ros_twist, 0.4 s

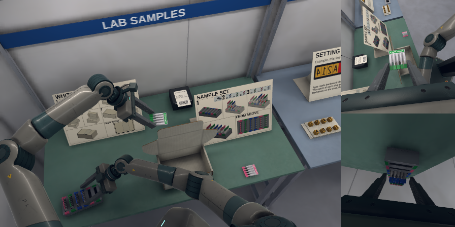R 524 333 67, -13 81 -57, -99 -16 -1, 74. L 619 -24 423, -6 -57 -82, -99 11 0, 56. Base. Camera 13 33 1292, 57 -13 -81, -24 -97 -2

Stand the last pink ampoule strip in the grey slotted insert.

right_twist: {linear: {x: 0.003, y: -0.016, z: 0.030}, angular: {x: 0.00, y: 0.00, z: 0.00}}
right_gripper: {position: 0.074}
left_twist: {linear: {x: 0.000, y: 0.000, z: 0.000}, angular: {x: 0.00, y: 0.00, z: 0.00}}
left_gripper: {position: 0.050}
cmd_vel: {linear: {x: 0.000, y: 0.000}, angular: {z: 0.000}}
